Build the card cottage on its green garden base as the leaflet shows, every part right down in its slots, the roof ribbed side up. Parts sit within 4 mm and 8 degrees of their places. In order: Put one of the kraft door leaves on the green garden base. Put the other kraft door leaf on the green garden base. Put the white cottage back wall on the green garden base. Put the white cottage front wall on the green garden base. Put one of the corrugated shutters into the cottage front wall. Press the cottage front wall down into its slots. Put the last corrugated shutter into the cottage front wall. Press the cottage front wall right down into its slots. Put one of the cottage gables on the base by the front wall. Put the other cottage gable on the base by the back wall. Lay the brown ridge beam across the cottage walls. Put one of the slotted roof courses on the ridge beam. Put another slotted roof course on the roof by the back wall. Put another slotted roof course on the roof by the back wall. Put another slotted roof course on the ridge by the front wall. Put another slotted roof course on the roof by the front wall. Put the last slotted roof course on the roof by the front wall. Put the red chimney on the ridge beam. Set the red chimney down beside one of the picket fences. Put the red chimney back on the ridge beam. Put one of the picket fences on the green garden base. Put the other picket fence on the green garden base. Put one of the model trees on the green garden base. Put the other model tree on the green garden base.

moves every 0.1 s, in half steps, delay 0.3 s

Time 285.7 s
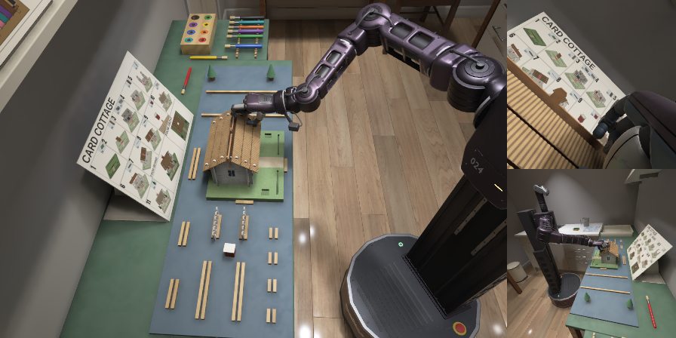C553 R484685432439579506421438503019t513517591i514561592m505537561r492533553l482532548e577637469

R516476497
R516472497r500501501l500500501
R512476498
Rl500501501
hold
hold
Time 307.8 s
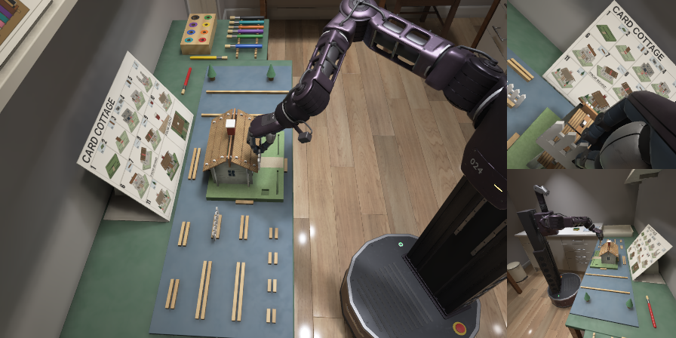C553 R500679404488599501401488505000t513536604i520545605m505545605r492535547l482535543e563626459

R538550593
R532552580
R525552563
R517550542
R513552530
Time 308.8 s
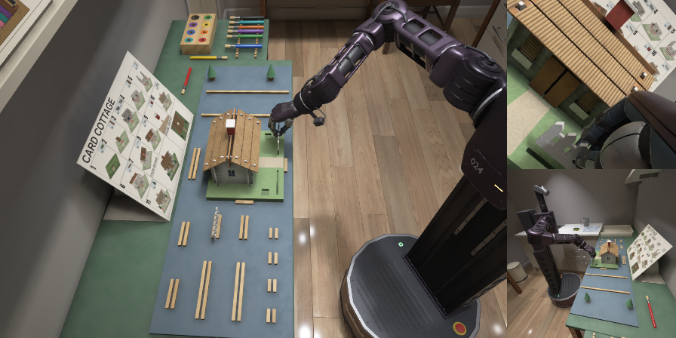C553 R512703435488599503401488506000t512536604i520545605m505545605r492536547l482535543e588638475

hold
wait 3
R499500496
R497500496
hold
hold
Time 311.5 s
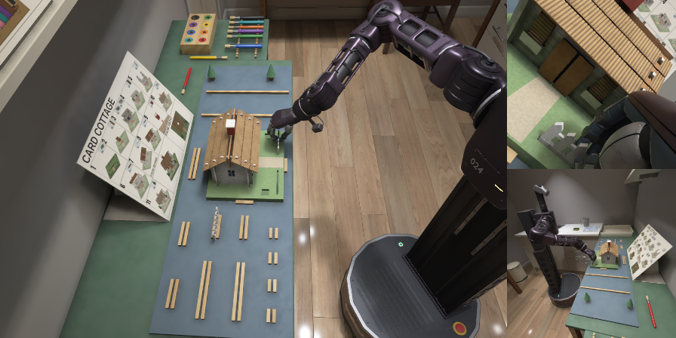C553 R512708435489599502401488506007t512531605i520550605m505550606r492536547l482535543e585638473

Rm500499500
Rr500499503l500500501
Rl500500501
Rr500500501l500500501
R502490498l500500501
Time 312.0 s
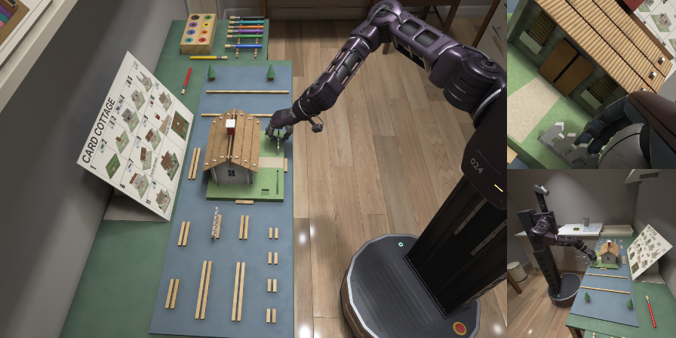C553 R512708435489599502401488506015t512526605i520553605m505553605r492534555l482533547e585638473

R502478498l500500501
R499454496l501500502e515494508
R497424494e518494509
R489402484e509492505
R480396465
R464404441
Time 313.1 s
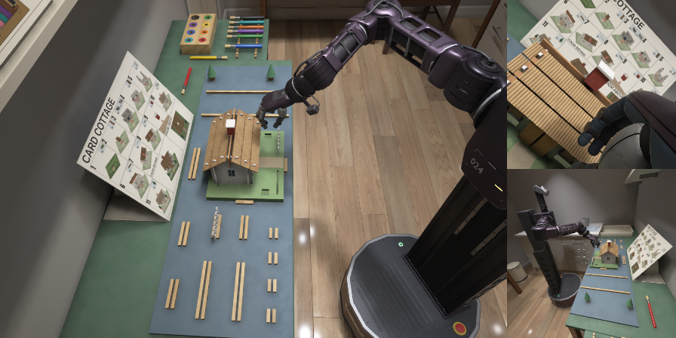C553 R502680420489599502401489506015t512526605i520553605m505553605r492534555l482533550e575633469

R433494392e412476409
R433494394e419478402
R431496394
R433504394
R439518403498500500500
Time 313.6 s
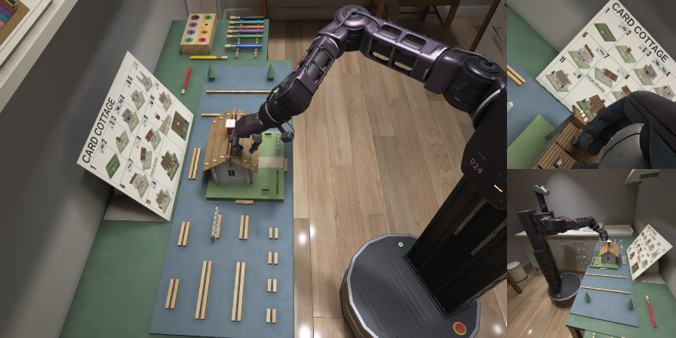C553 R485677394489599501401489506015t512526605i520553605m505553605r492534555l482533550e553627448

R445532414
R458544432
R469552450
R480556467
R486558478
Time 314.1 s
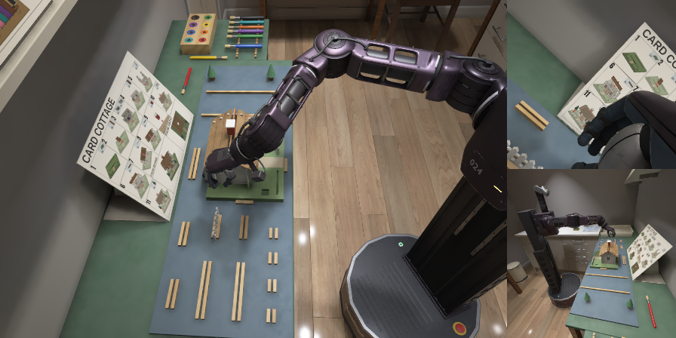C553 R471683372490600501401490506015t512526605i520553605m505553605r492534555l482533550e540630424

R491560483e495530470
R494562487e495528470
R497558492
R499550494
R502530498
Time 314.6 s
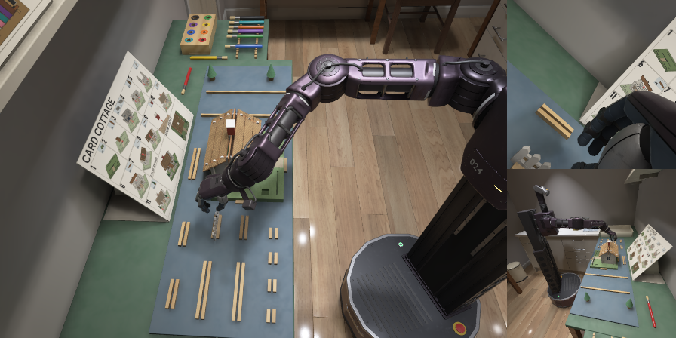C553 R467697366490599501401490506015t512526605i520553605m505553605r492534555l482533550e538637414

R502512498
hold
hold
hold
hold
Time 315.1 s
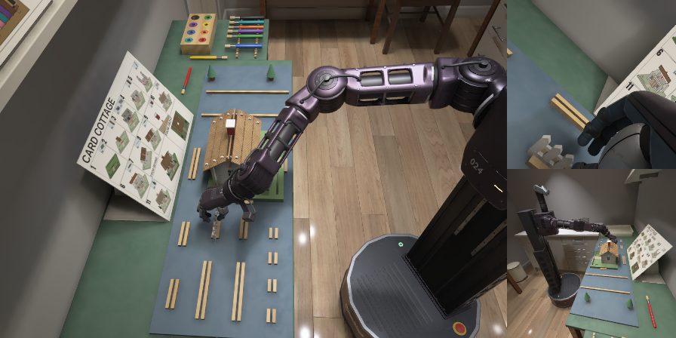C553 R466705365489599500401489506015t512526605i520553605m505553605r492534555l482533550e538642412

R504498501
hold
R504496501
hold
R504498499
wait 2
R502510498
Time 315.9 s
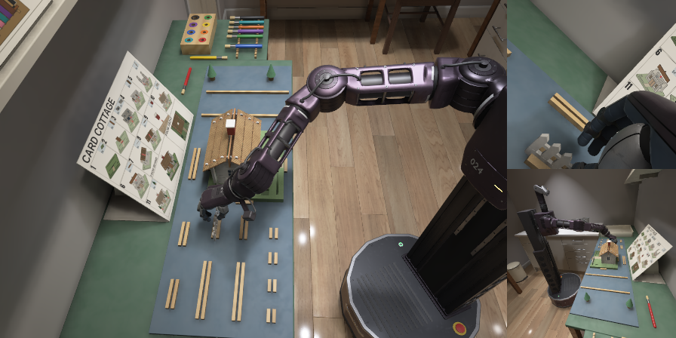C553 R467704366489599501401489506015t512526605i520553605m505553605r492534555l482533550e538641413

R502522498
R502528498
R502526500
R504516499
R502506500
hold
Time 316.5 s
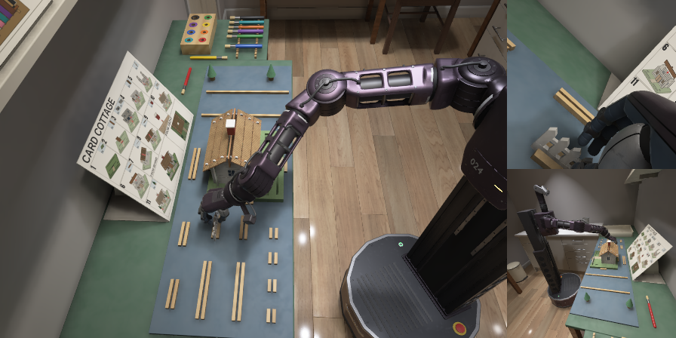C553 R467709366489599501401489506015t512526605i520553605m505553605r492534555l482533550e538644411

Rt500505500i500496500m500495500
hold
Rt500505500i500495500m500495500
Rt500505500i500495500m500495500
Rt500505500i500495500m500495500
Rt500505500i500495500m500495500
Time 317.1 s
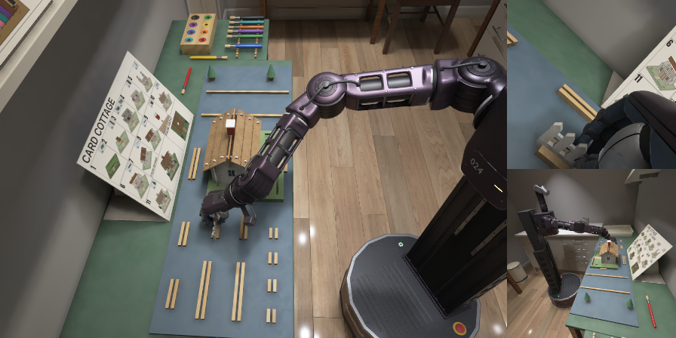C553 R467710366489599501401489506008t513529605i520550605m505549605r492534555l482533550e538645411

Rt501509497i499497499m500496498
Rt503524488i497490495m499490493r500500498l500500498
Rt505535478i495484491m498484488
Rt506536475i495482489m498481487r500500497l500500498
Rt505535477i495482490l500500498
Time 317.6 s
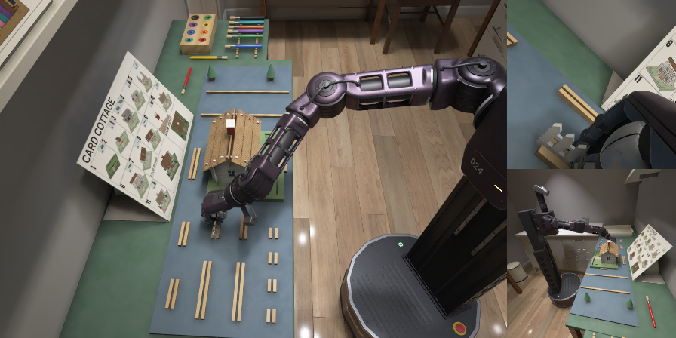C553 R467710366489599501401489506000t513533605i520545606m505545606r492534555l482533550e538645411

R504490497r500500498
R504482497r500500498l500500498
R502478500r500500498
R502478500
R502484500r500500498l500501498
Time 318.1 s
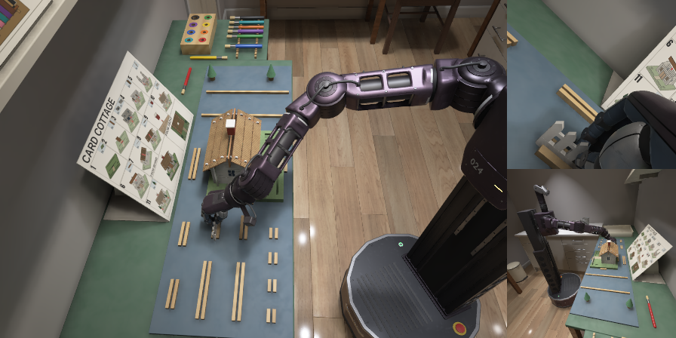C553 R467710366489599501401489506000t513535604i520545605m506545605r492534552l482533547e538645411

hold
hold
Rr500501499l500501499
hold
R504492499
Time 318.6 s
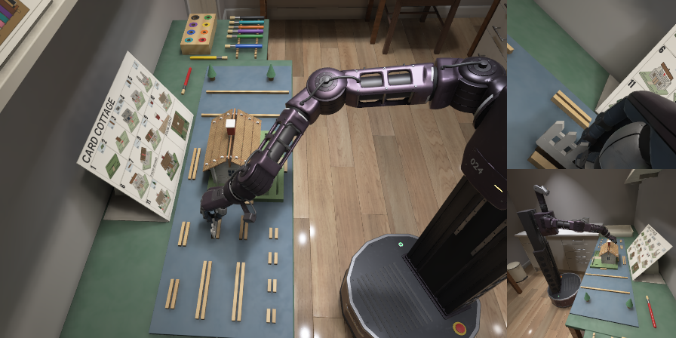C553 R467706366489599500401489506000t513535604i519545605m506545605r492534548l482534543e538643412

R504482499r499501499
R504460499
R506434501e499462516
R513410508e501446528
R523396516
R537396524
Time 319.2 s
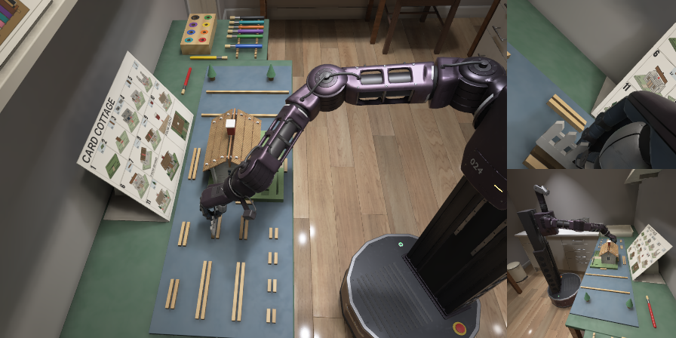C553 R467701366489599500401489506000t513535604i519545605m506545605r491535547l482535543e538641413

R553406536
R567426549
R581450559500498502500e540474593
R590476566e549484597
R595498569
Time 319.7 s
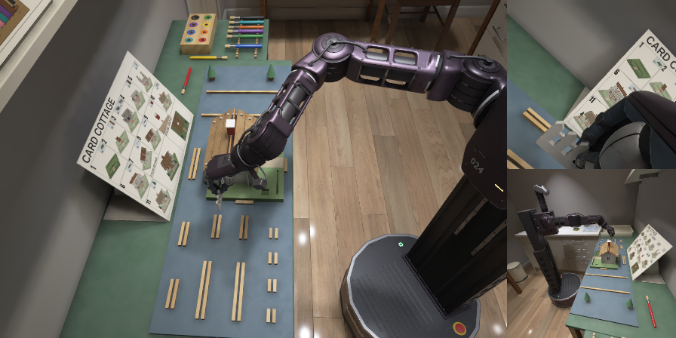C553 R476677373489599500401489506000t513535604i519545605m506545605r491535547l482535543e542627429

R591516568500500500500
R588534564
R576546554
R560552543500498500500
R543554529
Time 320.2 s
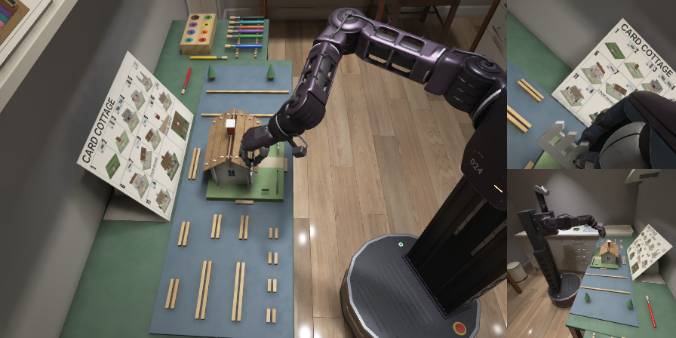C553 R497677389486599500401486505000t513535604i519545605m506545605r491535547l482535543e554628450

R532554521
R523554514
R518558511t505534478r500501499
R514560510e502514502
R511560506e497512496
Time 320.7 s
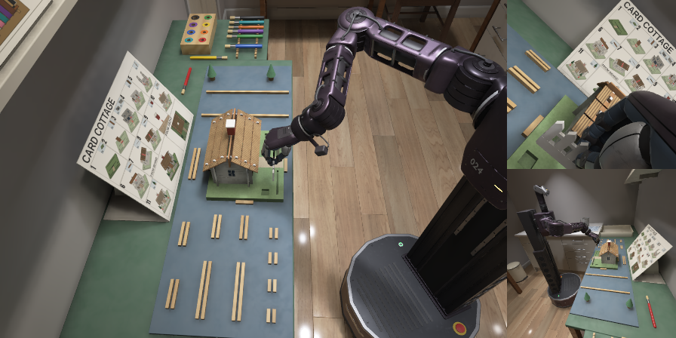C553 R508690397486599500401486504000t513535604i519545605m506545605r491535547l482535543e562634458

R507554503
R504542499
R504526499
R504512497
hold
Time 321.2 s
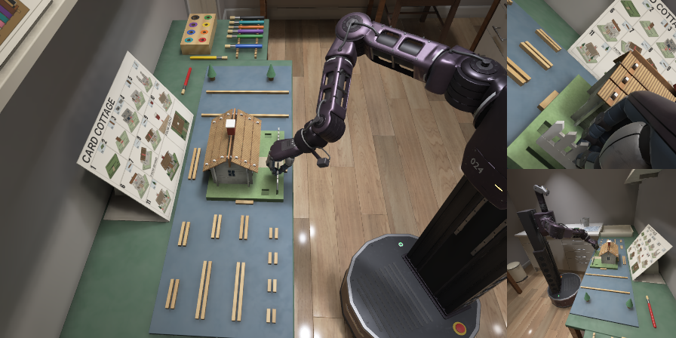C553 R510703399486599500401486504000t513535604i519545605m506545605r491536547l482535543e561637458

hold
hold
R500498500
hold
R500500498
R498502498
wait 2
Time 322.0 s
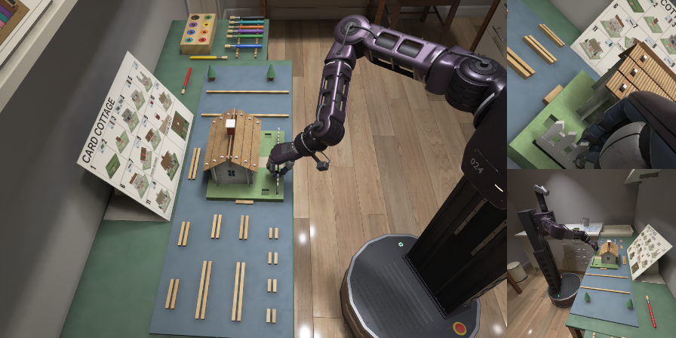C553 R510705399486599500401486504000t513535604i519545605m506545605r491536547l482535543e561638457

R502500498
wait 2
Rt504533479i496483491m498481487
hold
R502500498
Ri495484492
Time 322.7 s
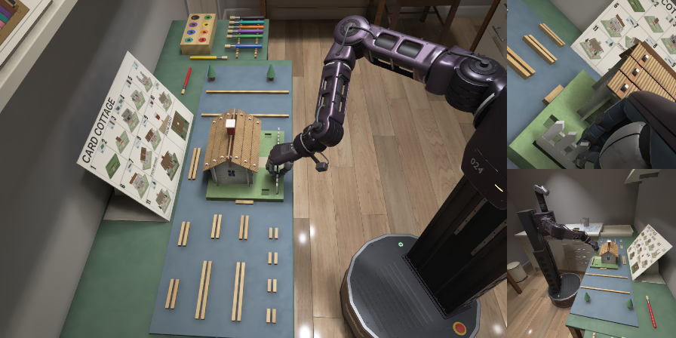C553 R509705399486599500401486504000t513535604i519545605m506545605r491536547l482535543e560638457

hold
hold
R502500498502504498500
R502500498502508498500i496482491
hold
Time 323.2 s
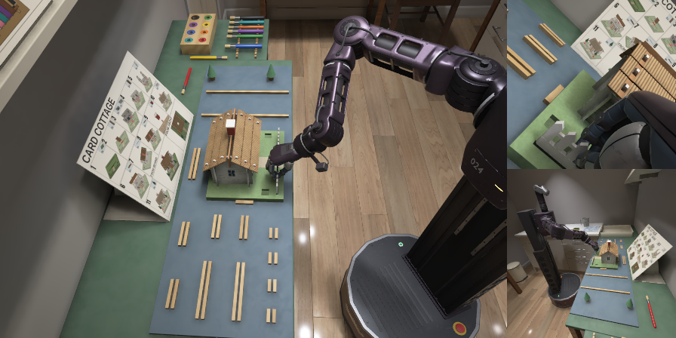C553 R509706399486599500401486504000t513535604i520545605m505545605r491536547l482535543e560638457

R502500498500504500500
R502504498
R502508500
R502512500
R502514500
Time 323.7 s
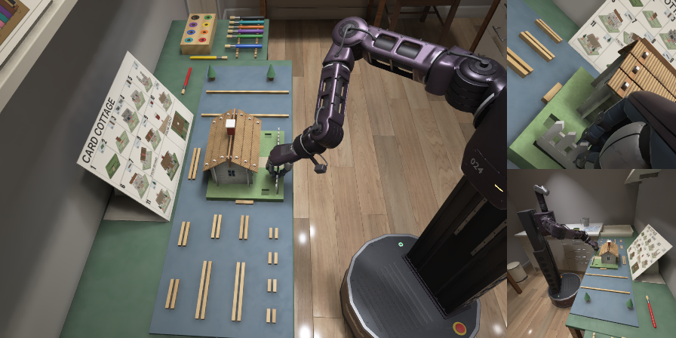C553 R509706399487599501401487508000t513535604i519545605m505545605r491536547l482535543e559638456

hold
R502514500
hold
hold
R500510500
R500506500
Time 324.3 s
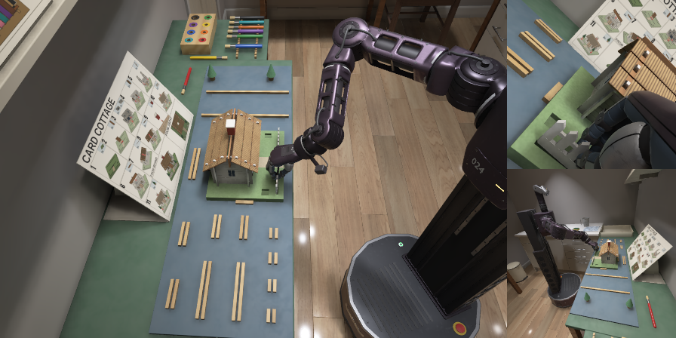C553 R509706399487599500401487508000t512535604i519545605m505545605r491536547l482535543e559639456

hold
hold
R502504500
R502500500
hold
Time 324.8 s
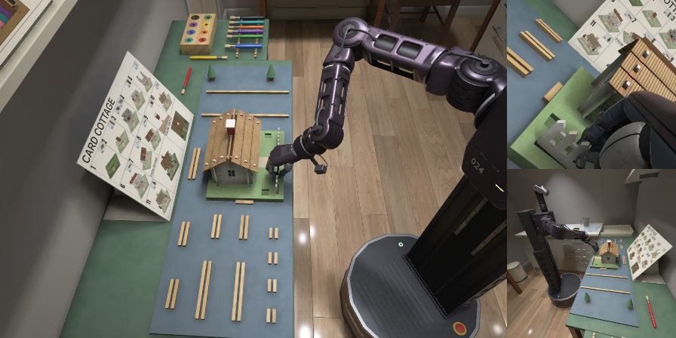C553 R509706399487599500401487508000t512535604i519545605m505545605r491536547l482535543e559639456

hold
hold
R502498498
R502494498
hold
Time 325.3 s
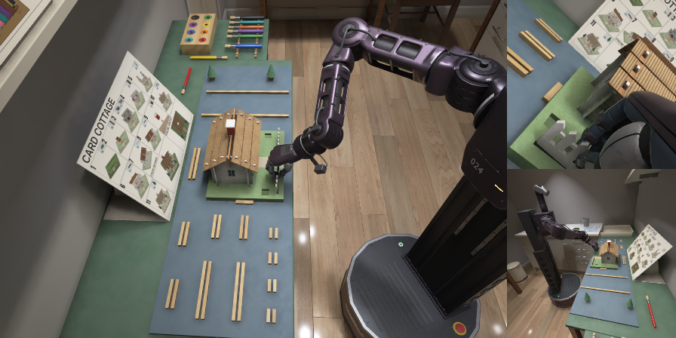C553 R509706399487599501401487508000t512535604i519545605m505545605r491536547l482535543e559639456

hold
hold
R502496500496492501500
R502496500492486501500
R502496502
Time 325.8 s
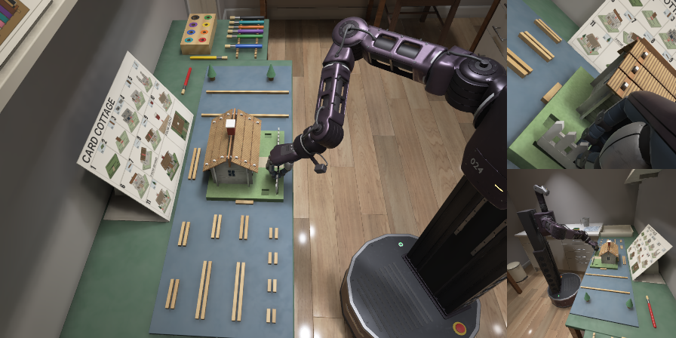C553 R509706399487599501401487508000t512535604i519545605m505545605r491536547l482535543e559638456

R502498500496496503500
hold
hold
hold
R502504500t503532480i496482490m499481488
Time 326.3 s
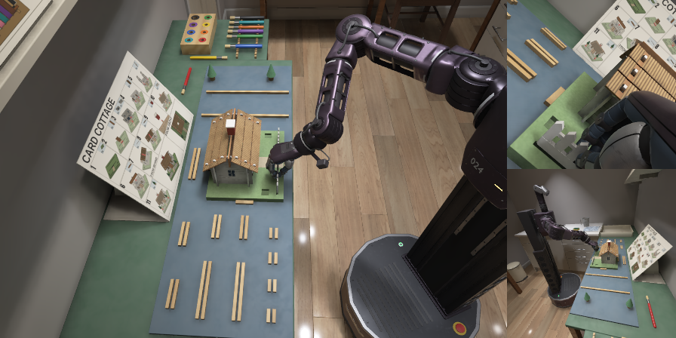C553 R510705399486599496401486502000t512535604i519545605m505545605r491536547l482535543e562638458

R502510498
R502516498
R500516498i496484492
R502514498
hold
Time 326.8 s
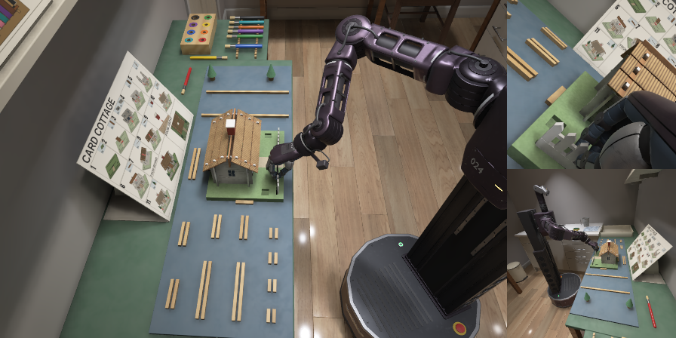C553 R510706399486599496401486502000t512535604i520545605m505545605r491536547l482535543e562639458

Ri496482490
hold
hold
Rt501518492i497491496m500490495
Rt499500500i499500500m500500501
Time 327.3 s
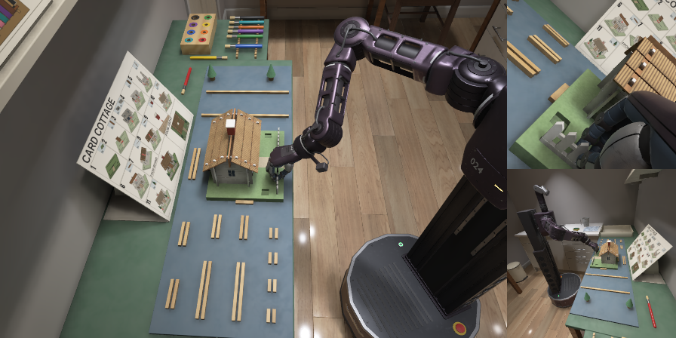C553 R509708399486599496401486502000t512535604i520545605m505545605r491536547l482535543e561639458

Rt500498500i500502500m500502500
Rt500497500i500504500m499504500
Rt500492500i500508500m500508499r500500501l500500501
Rt500492500i500508500m500508500r500497503l500500503
Ri500504500m500505500r500499504l500498504
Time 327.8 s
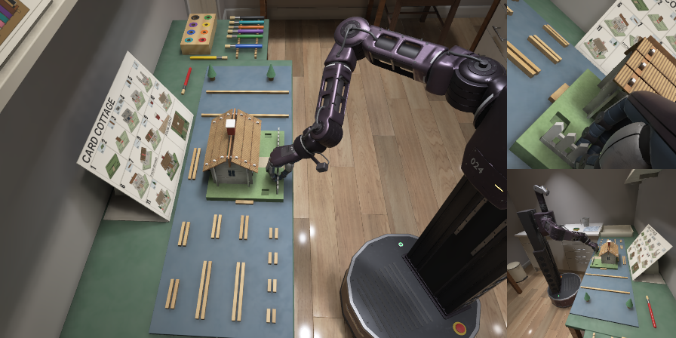C553 R510708399486599496401486502003t512532604i520548605m505547605r491536547l482535543e561639458

Rt501498500m500501500r500498504l500499502
Rr500500505l501498503
Rl501499503
hold
Rr500500502
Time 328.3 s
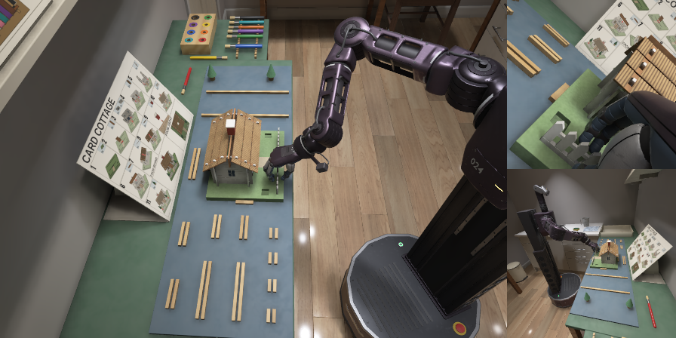C553 R510708399486599496401486502017t513525604i520554605m505554605r492534552l482533547e561640458

Rl500500501
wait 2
R500488500
R502476500
R502456498
R502438498
R500418498
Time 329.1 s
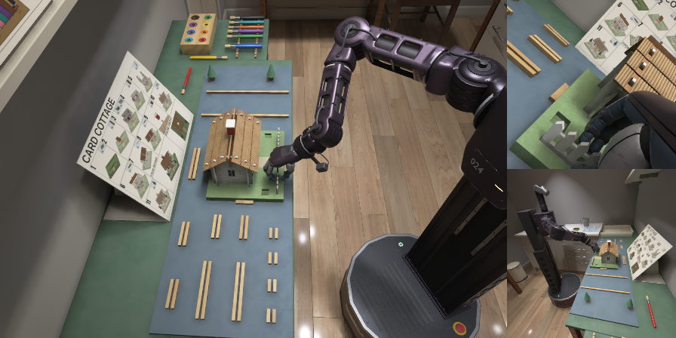C553 R509708399486599496401486502017t513525604i520554605m505554605r492534556l482533550e561639458

R502408498
R502408498
R502420498
R502442498
R502464498e507484503
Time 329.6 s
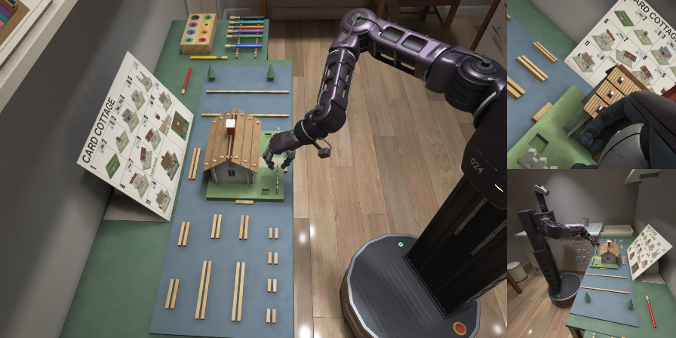C553 R510690399486599496401486502017t513525604i520554605m505554605r492534556l482533550e565634462

R500482498e502488500
R500492498
hold
hold
hold
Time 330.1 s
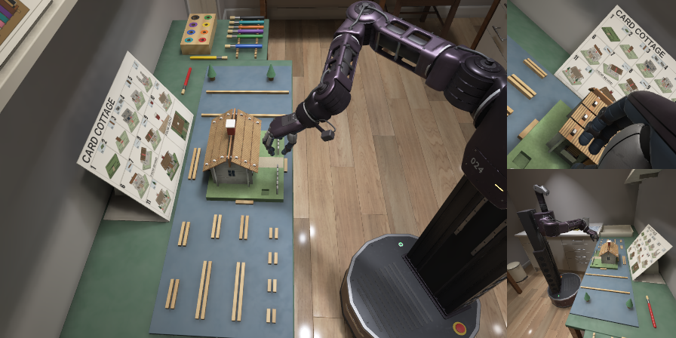C553 R509679399486599496401486502017t513525604i520554605m505554605r492534556l482533550e566631462

B498499505
B494497514
B489494525
B484491536
B480488546
B476486555
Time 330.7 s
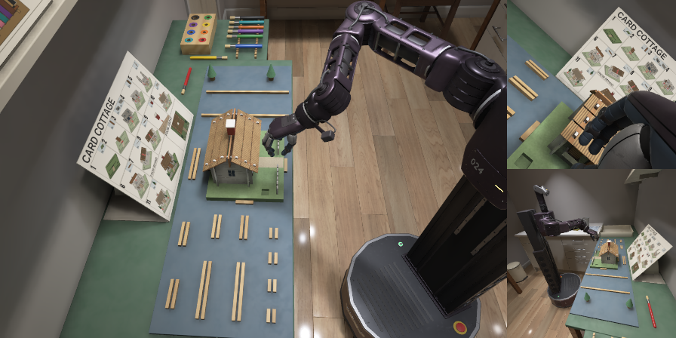C553 R510679396486599496401486500017t513525604i520554605m505554605r492534556l482533550e564631461

B473484562
B470482570
B468481575
B466480579
B464478582
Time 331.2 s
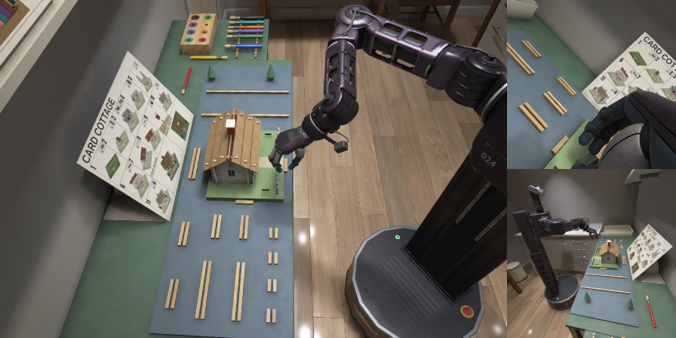C553 R514679384487599494402486484017t513525604i520554605m505554605r492534556l482533550e558631457

B463477585
B464477585
B464478585
B465479581
B466480579
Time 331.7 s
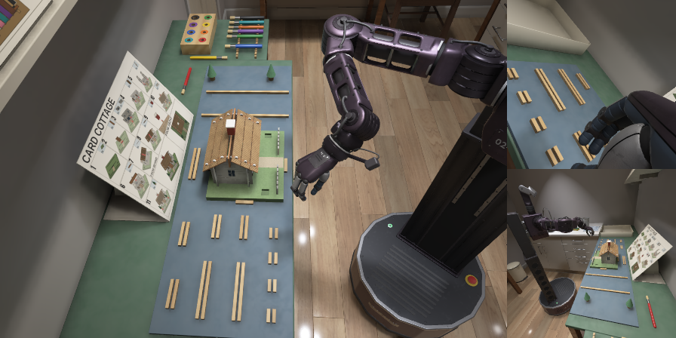C553 R529679362490599490412486454017t513525604i520554605m505554605r492534556l482533550e547631443

B469481572
B472483565
B475485558
B479488550
B482490541
